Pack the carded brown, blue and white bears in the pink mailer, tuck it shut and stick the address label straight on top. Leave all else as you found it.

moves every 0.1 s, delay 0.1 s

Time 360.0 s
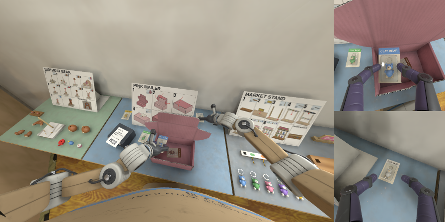C549 R566655367485573566598501522056t500463646i500536647e597595267 L492641311528581552594488468036t500525645i500472647e411604259

L539532497491496510500
L530535498494498507500
L518531499496499504500
L510524500498500502500
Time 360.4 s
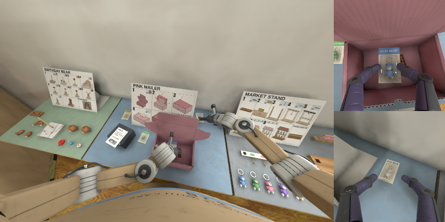C549 R566655367484573566598501522056t500463646i500536647e597595267 L505652311515588545596497473036t500525645i500472647e433605264

L506521500498500501500
L504517499499500501500
L502509499
Lt500485495i500525491
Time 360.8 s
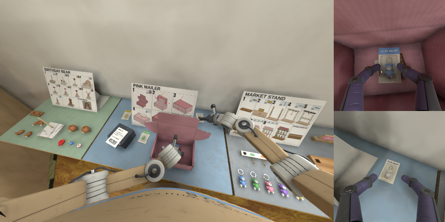C549 R566655367484573566598501522056t500463646i500536647e597595267 L509662311512590542597500474036t500525645i500472647e441606260

L499499498500500500500t500490498i500517495
Lt500494498i500513496
L499498499
Li500512497
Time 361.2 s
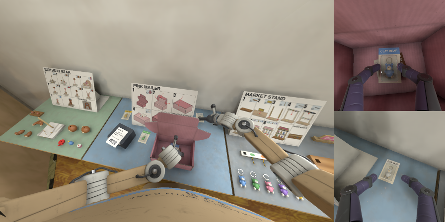C549 R566655367484573566598501522056t500463646i500536647e597595267 L509663311511590542597500474037t500526645i500472647e441606260

Lt500498499i500506498
Lt500504500i500499499
Lt500507501i500496500
Lt500507501i500495500
Lt500504500
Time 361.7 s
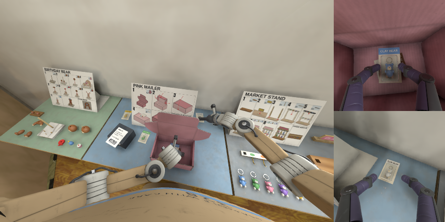C549 R566655367484573566598501522056t500463646i500536647e597595267 L509663311512590542597500474042t500529646i500471646e441606260

Lt500501500i500498500
hold
L499494499
L498483499
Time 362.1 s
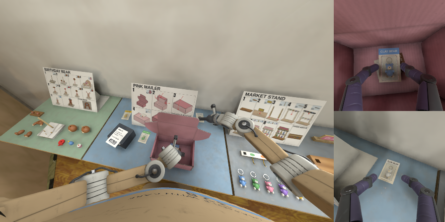C549 R566655367484573566598501522056t500463646i500536647e597595267 L509662311511590542597500474049t500533646i500468646e441606260

L498477498
L498483499e494497510
Le494497509
hold
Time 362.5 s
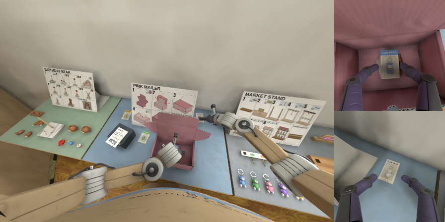C549 R566655367484573566598501522056t500463646i500536647e597595267 L508656311511590542597500474049t500533646i500468646e439605263

Le496498506
Lt500499500i500501500
L496486499t500488500i500511500
L493465498t500495499i500507499
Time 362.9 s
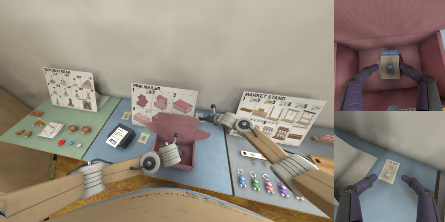C549 R566655367484573566598501522056t500463646i500536647e597595267 L508656311511590542597500474047t500532646i500468647e437604266

L484455500502503498500t500496500i500504500
L472457504505506496500t500496500i500505500e474506490
L461470507509511494500t500494499i500508498
L457485509512516490500t500488496i500518494
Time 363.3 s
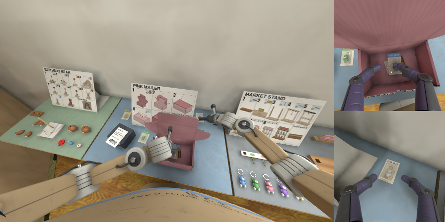C549 R566655367484573566598501522056t500463646i500536647e596595267 L503641311516588544595498470033t500525646i500475646e430605265

L459493510514520488500t500497499i500503499e454509445
L460496510515521487500t500494499i500508499e465505443
L462498508514523488500t500505503i500492504e463496466
L464500506511524489500
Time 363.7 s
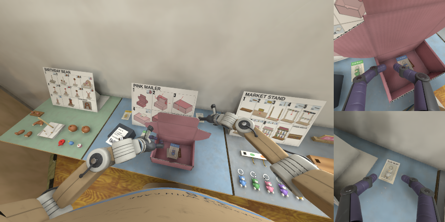C549 R566654367484573566598501522056t500463646i500536647e597595267 L488636316541575552584491446015t500517644i500486644e413608246

L463499507509526490500
L462497509507527492500
L457496511506527496500
L452494513506527499500
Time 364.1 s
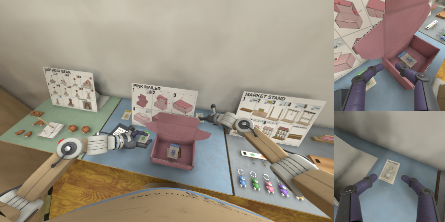C549 R566654367484573566598501522056t500463646i500536647e597595267 L472636320569561539555491417026t500521646i500479647e395601246

L448493514506523500500
L448491514506516499500
L454490512505510499500
L462489509
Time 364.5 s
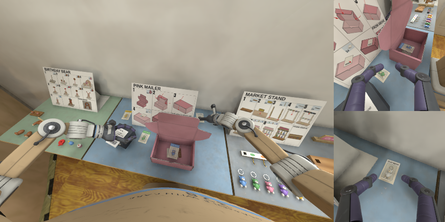C549 R566655367485573566598501522056t500463646i500536647e597595266 L452633325578557524530499405026t500522646i500479647e382590256

L477491505
hold
hold
hold
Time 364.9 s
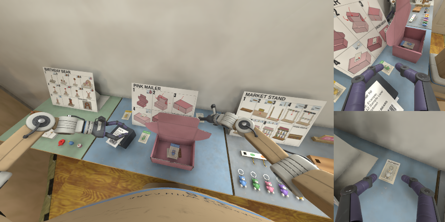C549 R567654367485573566598501522056t500463646i500536647e598595266 L444630327579557522527500404026t500522646i500479647e378584259

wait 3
L500499499
hold
hold
R500500500 L501499499
R499506504
R498514509500501500500
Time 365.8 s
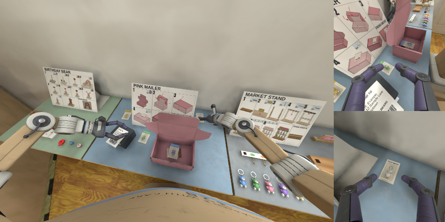C549 R566655367485573566598501522056t500463646i500536647e597595267 L444631327579557522527500404026t500522646i500479647e378584259

R497520512
R497522514
R498518511
R498515509
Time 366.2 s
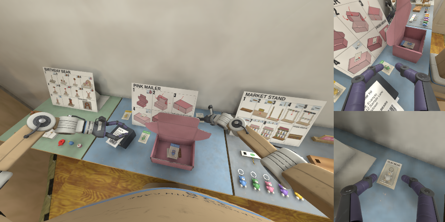C549 R565662372485573566598501521056t500463646i500536647e590594272 L444631327579557522527500404026t500522646i500479647e378584259

R499512507
R498510507
R499506504500500499500
hold
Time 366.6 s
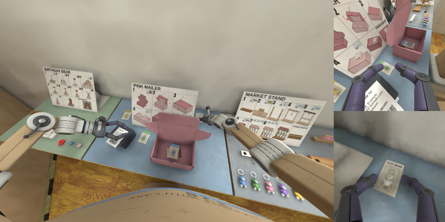C549 R565668376485573566598501521056t500463646i500536647e582590280 L444631327579557523527500404026t500522646i500479647e378584259

hold
Rt500505500i500495500
hold
Rt500505500i500495500
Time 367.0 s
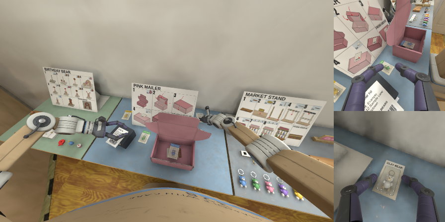C549 R565669377486573566598500521055t500464646i500536647e580589281 L444631327579557522527500404026t500522646i500479647e378584259

Rt500505500i500495500
Rt500505500i500495500
Rt500505500i500494500
Rt500502500i500495499
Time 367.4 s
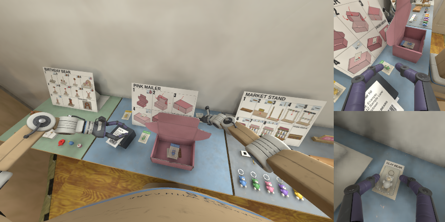C549 R565669377486573566598500521043t500471646i500531647e580589281 L444631327579557522527500404026t500522646i500479647e378584259

Rt500509498i500484496
Rt500515495i500475492
Rt500517494i500472490
Rt500518494i500471490
Rt500516495
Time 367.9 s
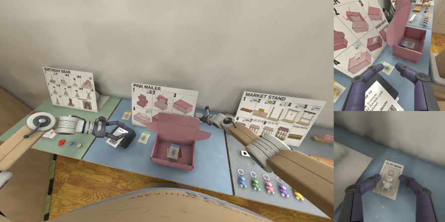C549 R565669377486573566598500521040t500473645i500530647e580589281 L444631327579557522527500404026t500522646i500479647e378584259

Rt500516495
hold
R501497497
R501489495
R502479493t500513496i500479493
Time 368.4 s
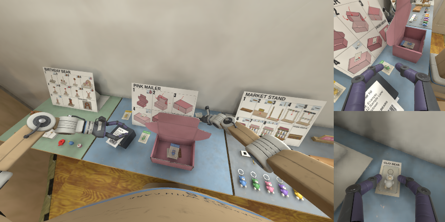C549 R565669377486573566598500521034t500475645i500526646e581589281 L444631327579557522527500404026t500522646i500479647e378584259

R503473491t500508498i500487497
R503474491t500510498i500484496
R502483494t500512497i500482495
Rt500514496i500479493
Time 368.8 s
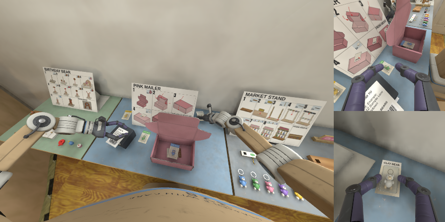C549 R565660374486574566598500521035t500475645i500526646e589593274 L444631327579557522527500404026t500522646i500479647e378584259

Rt500512496i500481494
Rt500506498i500489497
R501496498e503498502
R502485493e512499496
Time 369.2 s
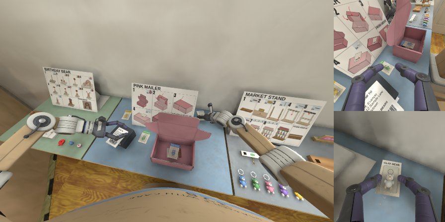C549 R565659373486574566598500521035t500475645i500526646e590593273 L444631327579557522527500404026t500522646i500479647e378584259

R505474485
R508468471t500508498i500488497
R512469459t500510497i500485496
R515478450t500512497i500483495
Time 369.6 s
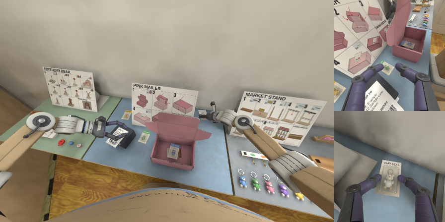C550 R566652370486573566598500521035t500474645i500526646e598594267 L444631327579557522527500404026t500522646i500479647e378584259

R517487445499499500500t500514496i500480494e533499458
R516495443499498500500t500515495i500478492e532494458
R515498442499498500500t500516494i500475491e531491456
R512500443499498500500
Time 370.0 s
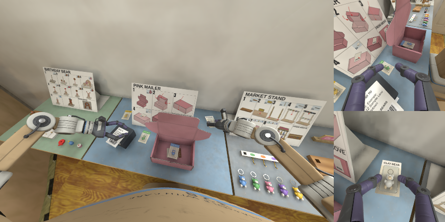C549 R572644346485574566597499522034t500475645i500526646e611594249 L444631327579557522527500404026t500522646i500479647e378584259

R510500441498497500500t500516495
R507500440498497500500
R502500440497496500500
R493499442497496499500
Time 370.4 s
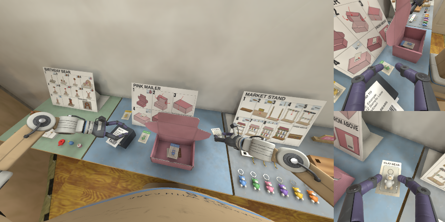C549 R576644323483575564597500526034t500475645i500526646e622588231 L444631327579557522527500404026t500522646i500479647e378584259

R483498446497495499500e507487470
R468497455497495499500e494501477
R456496466497495499500e480518484
R447494482498496499500
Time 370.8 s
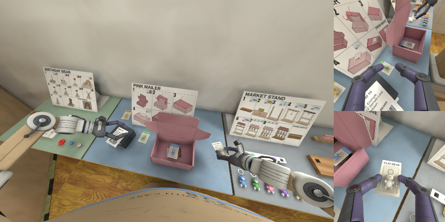C549 R569644302480578559595500532034t500476645i500526646e625584218 L444631328579557522527500404026t500522646i500479647e378584260

R446493494498496499500t500510497i500483495
R455492501t500506499i500489498
R469494504
R476495504
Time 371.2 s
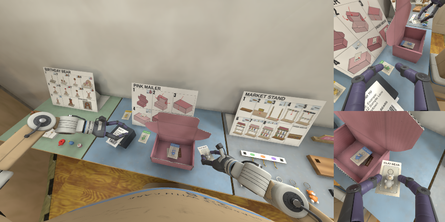C549 R549642299478580556593499537035t500475646i500526646e609598216 L444631328579557522527500404026t500522646i500479647e378584260

R478495505500499501500t500507498i500489497
R477495506e478513523
R477496507e485512546
R476497505500500499500e488508569
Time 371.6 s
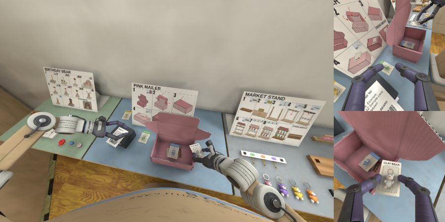C549 R539640301477580555593501538035t500474646i500526647e597604219 L444631328579557523527500404026t500522646i500479647e378584260

R476499503t500508498i500488497e488500587
R477502504499499498500t500510497i500485496e490490594
R475504510t500513496i500481494e482495558
R464508516t500515495i500479493e462509506
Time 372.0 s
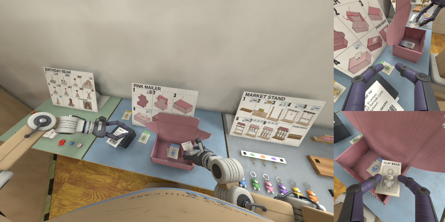C549 R529639303476580555592501539035t500474646i500526647e593605247 L444631328579557523527500404026t500522646i500479647e379584260

R459515516t500516494i500476491e450518467
R466525512500500499500t500517494i500475491e454515455
R479529506500500500500
R489527502
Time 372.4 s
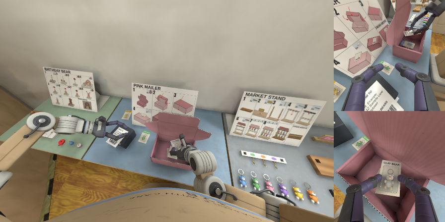C549 R514646310478581555592499539034t500475645i500526646e577610242 L444631327579557523527500404026t500522646i500479647e379584259

R496524501
R498522500
R499516499
R500507499
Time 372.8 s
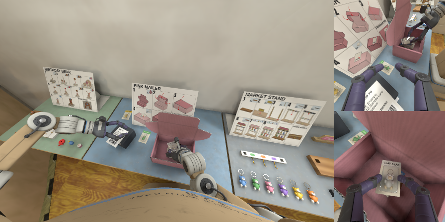C549 R510656311478581554592500539034t500476645i500526646e570611234 L444631327579557522527500404026t500522646i500479647e379584259

R501501499t500513496i500479493
Rt500508498i500487496
Rt500506498i500490497
hold
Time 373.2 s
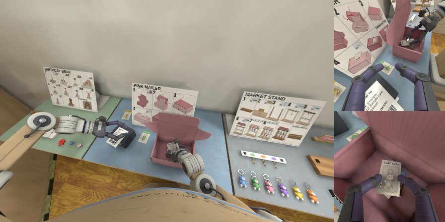C549 R510659311477581555592500539034t500475646i500526646e570611232 L444631327579557522527500404026t500522646i500479647e379584260

Rt500505499i500492498
Rt500502500i500497500
Rt500499500i500501500
Rt500497500i500503500
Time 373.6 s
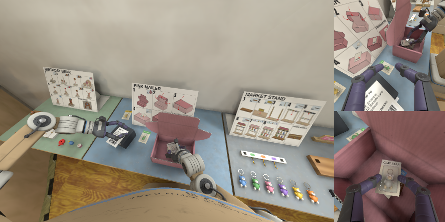C549 R510659311477580555592500539036t500474646i500527646e570611232 L444631327579557522527500404026t500522646i500479647e379584260

Rt500496500i500505500
hold
Rt500497500i500502500
hold
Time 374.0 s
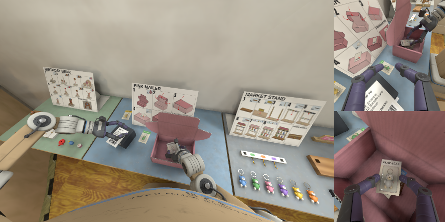C549 R510659311477581555592500539045t500470646i500531647e570611232 L444631327579557522527500404026t500522646i500479647e379584260

R501497499t500506500i500494500 L502499498t500499500i500501500
R501486498t500502500i500497500 L512500493
R503473497t500507499i500489498 L523501487
R507463495502498501500t500505500i500495500e514499515 L535502480500502501500
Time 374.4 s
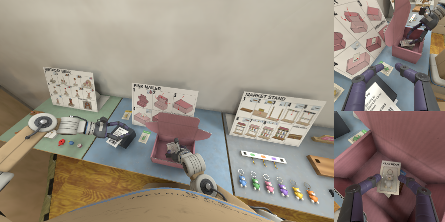C549 R510655311477580555592500539039t500472646i500528647e571611233 L447631326579557522527500404024t500521646i500480647e379585259

R511459494505497503500i500496500e523498512 L544502476500504502500
R515470495511494506500t500504501i500497501e533498484 L547502476500507502500
R516483495517492509500t500505499i500491498e545494465 L546502476500509502500
R520487493520490510500t500502499i500497499e557487467 L545501476500512503500
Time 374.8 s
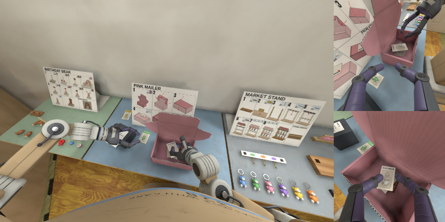C549 R514643310471575559590501543028t500478646i500523646e579610234 L462633318579559518522500403024t500521646i500480647e384591257

R525480493520490511500t500500501i500500501 L546501475500514504500
R532472494514488510500t500499501i500502501 L548502475500516504500
R535464495508485508500 L548502476500517503500e526502530
R534461494505480507500 L547501476499516502500e525498530
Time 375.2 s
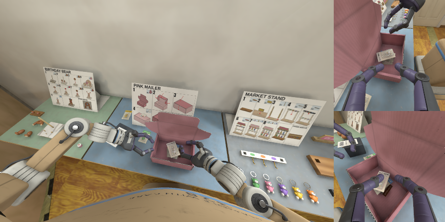C549 R523635308454554570584500555024t500480646i500520647e603602225 L480634308578562503504501400024t500521646i500480647e393595264

R530462493505475508500 L546502475499514502500e527498527
R527466494504472508500 L546504475500511501500e532503519
R526469498505471509500 L545507475500508501500
R527472507505473509500 L533512480500505501500
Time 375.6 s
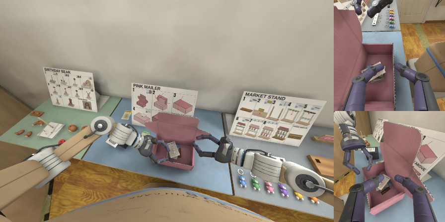C549 R535618305426542552559502581023t500480646i500520646e630578235 L501636296575564486482500402024t500521646i500480647e404595274

R530472516506473510500 L520518487
R531472526506476510500 L508515494
R530473532505481509500 L502506497
R515477530503488506500
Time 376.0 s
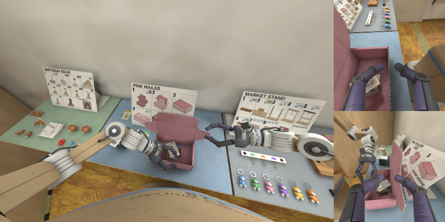C549 R547607312408528527528500596023t500480646i500520646e635567242 L509642292574565484479500402024t500521646i500480647e412598274

R495484522 L499498499
R487491511
hold
R499498500500500500500
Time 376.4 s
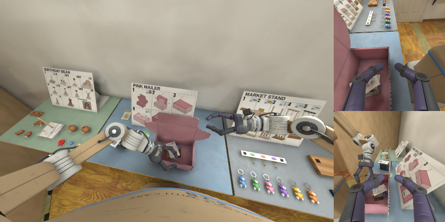C549 R547602320405524520521500598023t500480646i500520646e631569252 L509642291574565484479500402024t500521646i500480647e412598273

hold
hold
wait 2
R498498498 L498499499
R497498498 L497498499
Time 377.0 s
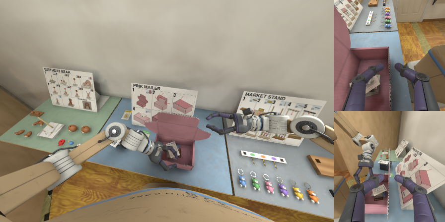C549 R547602320405524520521500598023t500480646i500520646e631569252 L509642292574565484479500402024t500521646i500480647e412598273

hold
hold
hold
R490501501 L504507499500500499500
